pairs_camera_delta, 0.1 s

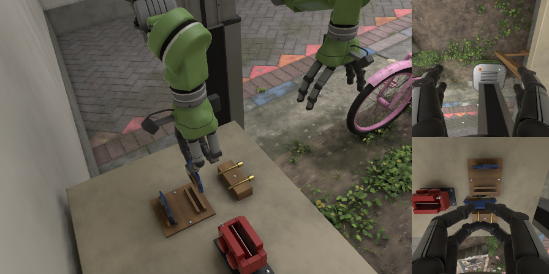R -12 43 645, 11 73 67, -44 -57 69, 14, tips 18 -15 145, 18 15 145, -18 5 142, -18 -5 142. L 310 -111 794, 11 73 67, -92 33 -21, 126, tips 18 74 147, 18 -74 147, -18 -74 147, -18 74 147. Base. Camera 613, -11 -73 -67

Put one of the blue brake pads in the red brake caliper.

R: position x=+28 y=+14 z=-43 rotation rx=+0.2 ry=-0.1 rz=+0.1 grip=-14 thumb thumb_x=+0 thumb_y=+18 thumb_z=-9 index index_x=+0 index_y=-27 index_z=-13 middle middle_x=+0 middle_y=-16 middle_z=-9 ring ring_x=+0 ring_y=+16 ring_z=-9 | L: position x=+0 y=+0 z=+0 | base forward=+0 left=+0 turn_left=+0.0
